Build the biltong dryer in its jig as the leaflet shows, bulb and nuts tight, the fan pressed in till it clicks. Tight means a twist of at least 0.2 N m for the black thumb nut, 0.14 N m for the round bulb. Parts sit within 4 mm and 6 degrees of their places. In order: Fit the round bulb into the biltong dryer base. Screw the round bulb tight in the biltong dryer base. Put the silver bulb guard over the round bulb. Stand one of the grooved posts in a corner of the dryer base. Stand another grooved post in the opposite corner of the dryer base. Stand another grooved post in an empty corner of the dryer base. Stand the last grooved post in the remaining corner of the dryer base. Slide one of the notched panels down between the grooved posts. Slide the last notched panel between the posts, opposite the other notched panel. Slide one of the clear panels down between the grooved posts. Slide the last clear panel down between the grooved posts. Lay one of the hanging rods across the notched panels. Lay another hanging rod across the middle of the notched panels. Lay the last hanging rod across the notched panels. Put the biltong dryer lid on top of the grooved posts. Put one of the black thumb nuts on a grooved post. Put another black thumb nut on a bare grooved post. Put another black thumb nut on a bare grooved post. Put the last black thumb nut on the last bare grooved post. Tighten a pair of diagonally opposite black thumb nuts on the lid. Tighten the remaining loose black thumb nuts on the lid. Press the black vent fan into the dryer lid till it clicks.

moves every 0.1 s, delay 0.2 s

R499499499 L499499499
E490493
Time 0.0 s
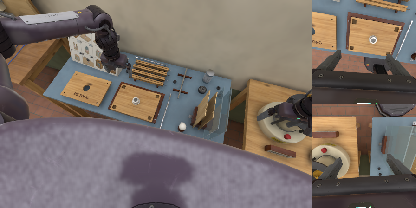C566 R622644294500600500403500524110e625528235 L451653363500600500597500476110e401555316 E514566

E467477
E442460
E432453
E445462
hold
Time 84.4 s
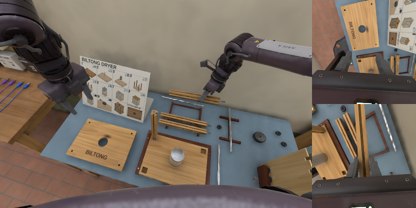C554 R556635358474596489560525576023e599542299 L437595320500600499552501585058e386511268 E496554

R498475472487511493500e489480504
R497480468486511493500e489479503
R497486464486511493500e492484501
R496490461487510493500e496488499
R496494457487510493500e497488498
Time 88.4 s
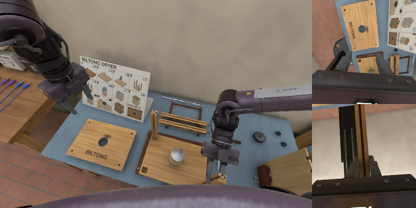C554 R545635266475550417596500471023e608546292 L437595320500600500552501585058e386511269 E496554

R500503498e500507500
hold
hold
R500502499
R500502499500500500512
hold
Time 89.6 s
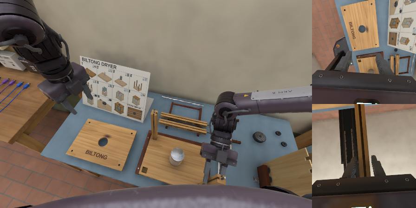C554 R545637266475549417596499471035e608549292 L437595320500600499552501585058e386511269 E496554

hold
hold
hold
R500500499
hold
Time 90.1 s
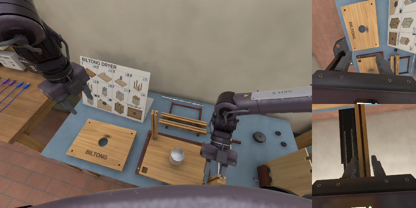C554 R545637266475549417596499471035e608549292 L437595320500600500552501585058e386511269 E496554

hold
hold
R503493510
R507486522501500501500
R509486529503499502500
R510490530506497503500
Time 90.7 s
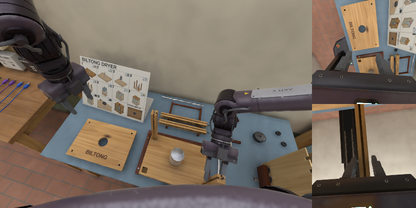C554 R547635271474550417596500470035e607547293 L437595321500600500552501585058e386511269 E496554

R511499526510494505500
R511506522513493507500
R510511518514492508500
R510512517515492509500
R510513516516492509500
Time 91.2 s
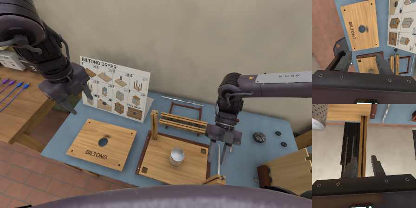C554 R553635285477563426597515482035e607542292 L437595320500600499552501585058e386511268 E496554

R509512517516492508500
R509512517515492508500
R508512517515493508500e510504489
R508512517515493508500e513510486
R509512516516492508503e512512484
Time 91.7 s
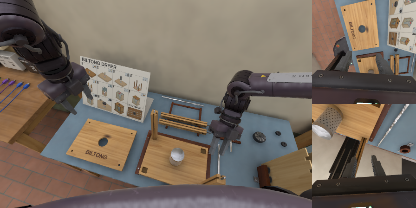C554 R558642295475578443594533504035e612542287 L437595320500600499552501585058e386511269 E496554

R509511517516492508500e511511484
R508511517515492509500e511510485
R508511517515492508500e510511485
R508511517515493508500e508510484
R508510517515493508500
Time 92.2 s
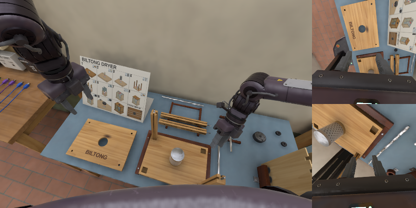C554 R563649305469588463586542529038e619548277 L437594320500600499552501585058e386511269 E496554

R508510517516492508500
R507510517516492509500
R507510517515493509500
R507510517515493508500
R507509518516492508500
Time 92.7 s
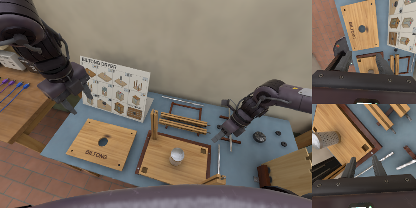C554 R567655315459590483573543553038e622550269 L437594321500600500552501585058e386511269 E496554

R507509517515492508500
R507508517515493509500
R507508516515493509500
R507508516516493508500
R507508516516492508500
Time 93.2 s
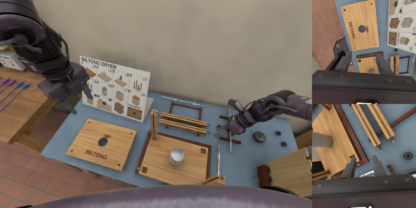C554 R571660325446584502557535574038e624553265 L437594321500600499552501585058e386511269 E496554

R507508516515492509500
R507508516515493509500
R507508516515493508500
R507507516515492508500
R507507516515493508500
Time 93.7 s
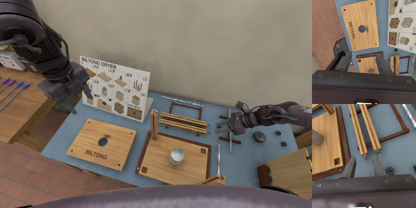C554 R576665334432572515540519590038e622557268 L437594321500600499552501585058e386511269 E496554

R506507515515493508500
R505506513514493508500
R503503507509496505500
hold
hold
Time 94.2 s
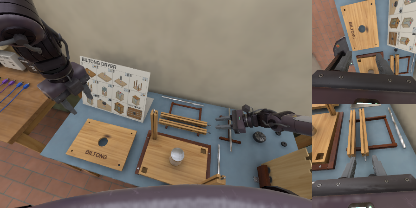C554 R579669341421557522527500596038e618566273 L437594320500600499552501585058e386511268 E496554

R499499499
R498500500
R490506502
R482511504
R479513505500501499500
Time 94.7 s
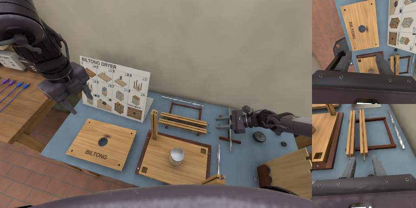C554 R578670342421557522527500596038e618567274 L437594321500600500552501585058e386511269 E496554

R481512504
R483510503
R485509503500500500500
R485509503
R486509502
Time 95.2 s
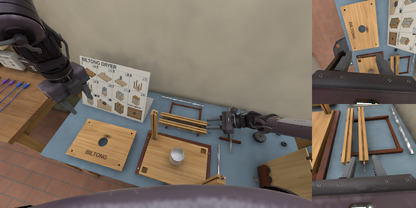C554 R568677345421557523528500596038e614572278 L437594320500600499552501585058e386511269 E496554

R491505501
hold
R500499499
R500499499500500500462
hold
hold
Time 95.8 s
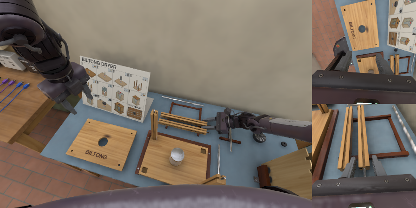C554 R564679346421557523528500596038e612575280 L437594320500600500552501585058e386511269 E496554

hold
hold
hold
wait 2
R499487499
R499475499500500499500
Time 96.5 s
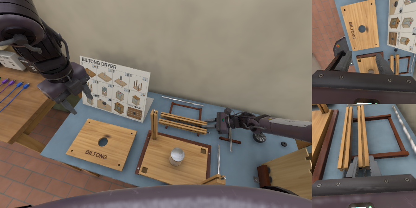C554 R564679346421557523528500596024e612575280 L437594320500600499552501585058e386511268 E496554

R499470500500500498500
R497469499499500495500
R494466498497500490500
R491463498495500485500
R490462497495499483500
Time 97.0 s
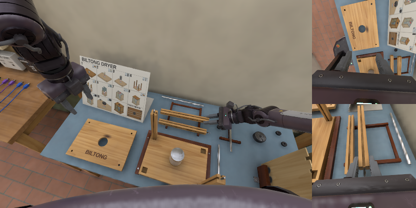C554 R563664346427565522529500596024e618560275 L437594320500600499552501585058e386511268 E496554

R490462497495499483500
R491462497494500483500
R492462498494500483500
R492462498495500482500
R491461497495500482500
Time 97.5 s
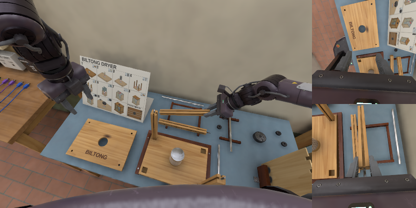C554 R559646345450585514528500596024e621550273 L437594320500600499552501585058e386511269 E496554

R491461497494500483500
R491462496494500483500
R491464494495501482500
R491468490495501482500e470470528
R489473484495500482500e467467526
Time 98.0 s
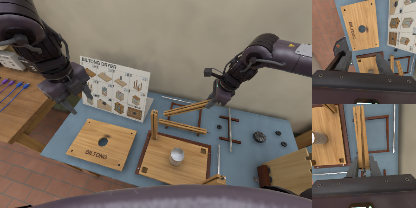C554 R555624343485599504529500596024e612536285 L437594320500600499552501585058e386511268 E496554

R489478479495500482500e462464523
R488486472495500483500e458464520
R489492466495500483500e456467517
R494496463495500482500e455471514
R500497462494501482500e454473510
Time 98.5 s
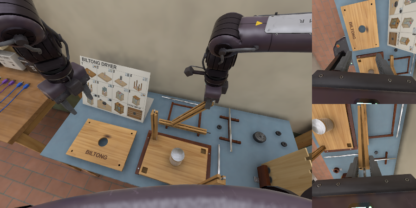C554 R549615330518598495529500596024e593517296 L437595320500600499552501585058e386511268 E496554

R508497463494501483500e457476505
R516497464495500483500e461478501
R522498467495500484500e465481498
R522498472496500487500e469484497
R514498484498500492500e481491498
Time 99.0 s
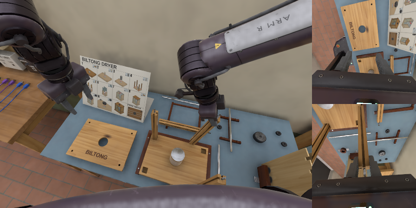C554 R554613312547587486529500596024e575506298 L437595320500600499552501585058e386511268 E496554

R505498495e492498500
Re498501501
hold
hold
hold
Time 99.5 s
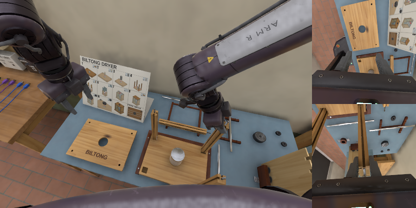C554 R558613307555582483529500596024e566501297 L437595320500600499552501585058e386511269 E496554

R501500498
R501501498
hold
hold
hold
R502501499
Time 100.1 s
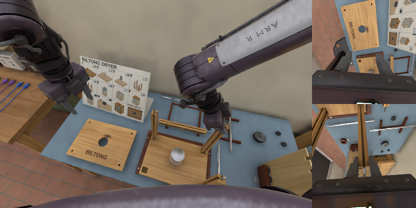C554 R558613307555582483529500596024e567502297 L437595320500600499552501585058e386511269 E496554

R503504499
R502505499
R501505499
R501505499
R500505498
R500506498
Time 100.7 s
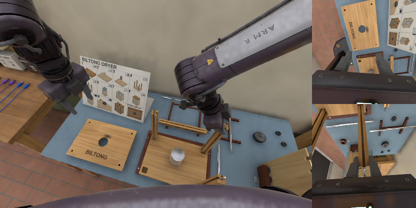C554 R559616307555582483529500596024e566504299 L437595320500600499552501585058e386511269 E496554

R500506499
hold
R501500499
hold
hold
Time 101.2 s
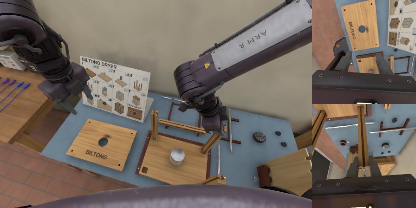C554 R559618307555582483529500596024e566505300 L437595320500600499552501585058e386511268 E496554

R500503499
R500507499
R501508499
R501506499
R501503499
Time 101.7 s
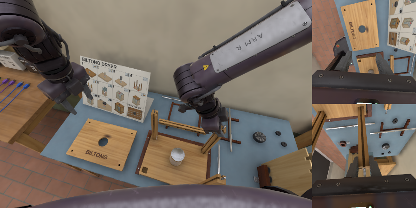C554 R559621307555582483529500596024e565507301 L437595320500600500552501585058e386511268 E496554

hold
hold
hold
R501502499500500501512
hold
hold
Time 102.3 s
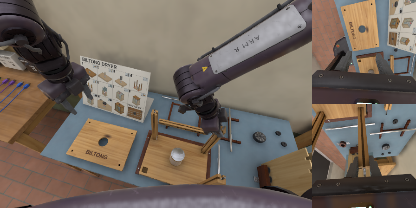C554 R559621307555582483529500596024e565507302 L437595321500600500552500585058e386511269 E496554

hold
hold
hold
hold
hold
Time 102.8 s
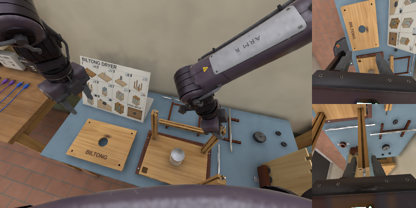C554 R559622307555582483529500596036e566507302 L437595320500600499552501585058e386511268 E496554

R493489501
R486478504
R484473508500500501500
R486475513501500504500
R494484523503500510500e514489488
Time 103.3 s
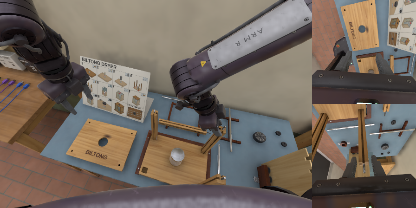C554 R555616308554582483529500596036e564505300 L437595320500600499552501585058e386511268 E496554

R503494533504500515500
R509500538505500517500
R511502537505500517503e541511492
R513505531505500517500e549522493
R514511522505500518500e555531491
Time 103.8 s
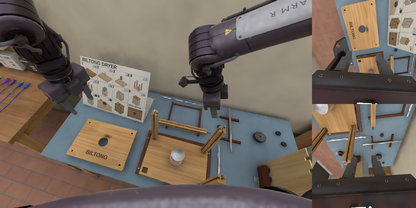C554 R554611325534593489529500596036e575501294 L437595320500600499552501585058e386511269 E496554

R514521511506500518500e556539487
R513530503506500517500e553546483
R511535499505500517500e548550479
R510536498505499517500e543551474
R510536497506500518500e536549469
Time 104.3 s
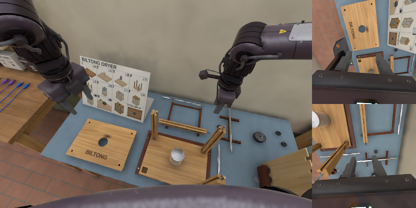C554 R562623333498600499529501596039e609524283 L437594320500600500552501585058e386511268 E496554

R509536497506500518500e527542468
R509535497505500518500e520536470
R509535497505500517500e515531474
R510534498505500517500e509525480
R510534498505500518500e504519487
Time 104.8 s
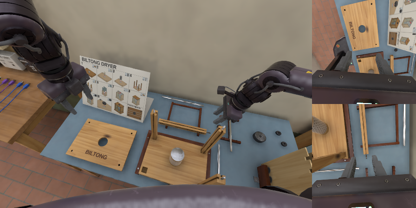C554 R566642332468595508528501596039e622543269 L437594320500600500552501585058e386511269 E496554

R510533498506500518500e502517492
R509533497506500518500
R508531497505500517500
R507526498504500515500
R503515498503500509500
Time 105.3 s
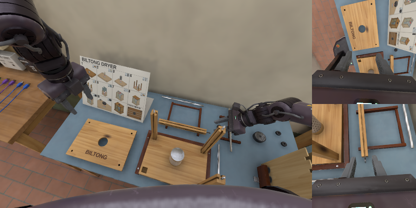C554 R573662331438576518528501596039e624555263 L437594321500600500552501585058e386511269 E496554

hold
hold
R498499499
R497501499
R490507501
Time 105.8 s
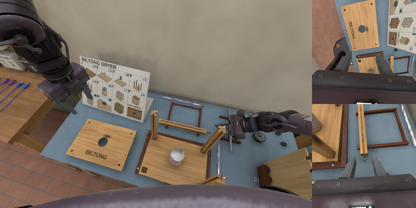C554 R574666331432571520528500596039e624557265 L437594321500600500552501585058e386511269 E496554

R483514504500499500500
R481516504
R483515504
R485513503
R487512502
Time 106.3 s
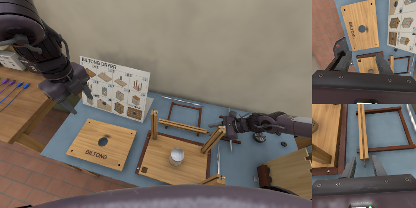C554 R567674333432571519527501596039e620562271 L437594321500600499552501585058e386511269 E496554

R487511502
R488511502
R492506501
hold
hold
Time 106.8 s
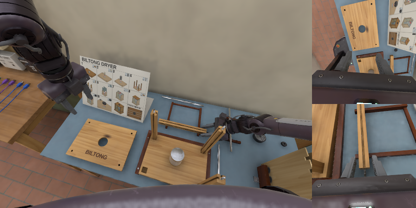C554 R561680335432571519527501596039e617566275 L437594320500600500552501585058e386511269 E496554

R500499499501500500461
hold
hold
hold
hold
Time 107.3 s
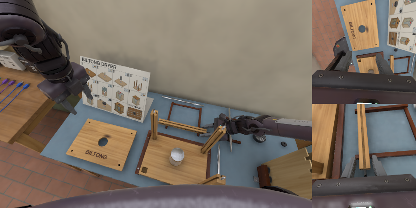C554 R561680335432570519527500596029e617566276 L437594321500600500552501585058e386511269 E496554

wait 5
R499498500
hold
hold
R499499499500500500500
hold
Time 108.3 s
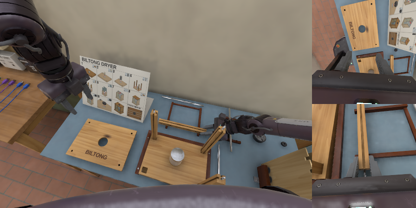C554 R561680335432571519527500596024e617566276 L437594320500600499552501585058e386511269 E496554

R499497499
R499487499
R499476499
R498470500498502500500
R495467500496504501500
R490460502492507501500
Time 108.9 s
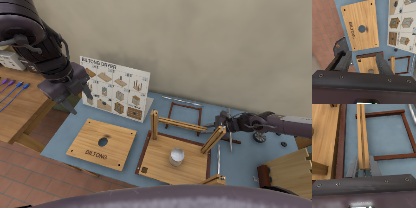C554 R560671335433571519528501596024e620561272 L437594320500600499552501585058e386511269 E496554

R486455503489511501500
R483452504487512501500
R483452503487512501500
R483451503487513501500
R483451503487513502500
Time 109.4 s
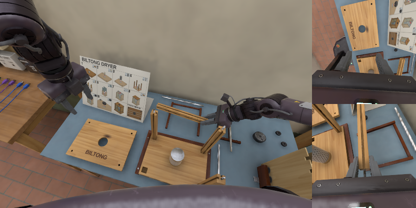C554 R553647337435574518546520586024e624554265 L437594321500600499552501585058e386511269 E496554

R484451503487513502500e500489502 Le501500502
R483452503487513501500
R483452503487512501500
R483452503486512501500
R483451503487513502500
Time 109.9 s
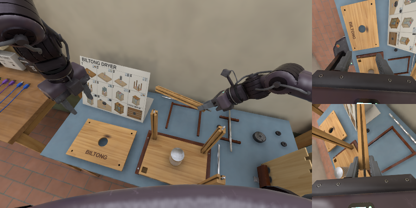C554 R546624339438577515564538567024e624550263 L437595321500600499552501585058e386511269 E496554

R482452502487513501500
R481455501487513501500
R478460498487513501500
R473475485487513502500e493490511
R468490472487513501500
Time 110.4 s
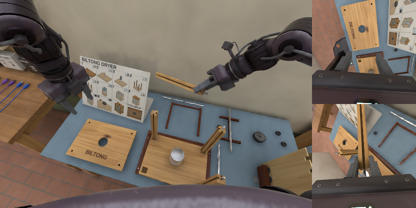C554 R535597340440579510577554534024e621543272 L437595320500600499552501585058e386511269 E496554

R467497463487512501500
R469499459487512502500
R473500462489512502500
R479499469491510501500
R488499482494505501500
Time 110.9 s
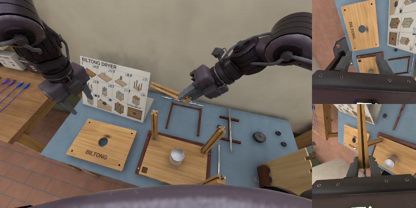C554 R519594324440580506580560504024e620542273 L437595320500600499552501585058e386511269 E496554

hold
hold
hold
B500500499
B497503492
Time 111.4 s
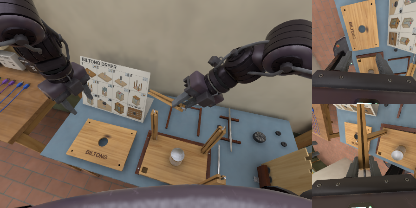C554 R515594318440580504579561494024e620542274 L437595321500600499552501585058e386511269 E496554

B491507478
R499499497 B486512462
B481516449
R499498497 B477519439
B475521433
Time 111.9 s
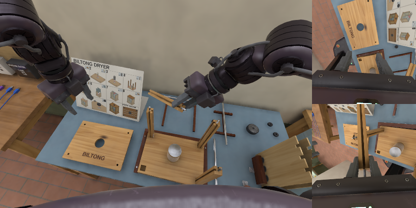C554 R515595317440580504579561494024e620542273 L437595320500600499552501585058e385511268 E496554

B475523430
B476522432
B478520439
B481516448
B485512460
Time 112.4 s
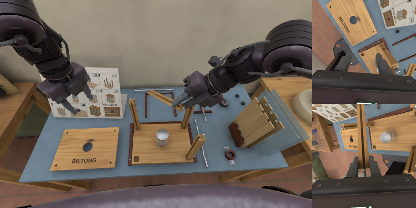C554 R515594318440580504579561495024e620542274 L437595321500600500552501585058e386511269 E496554

B491507476
B496503491
hold
hold
hold
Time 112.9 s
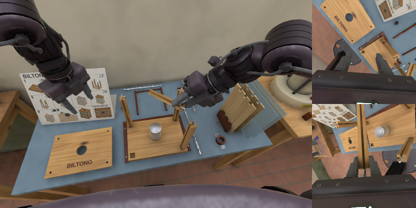C554 R515594319440580504579561495024e620543275 L437595321500600500552501585058e386511270 E496554

hold
hold
hold
hold
R498500499499501500500
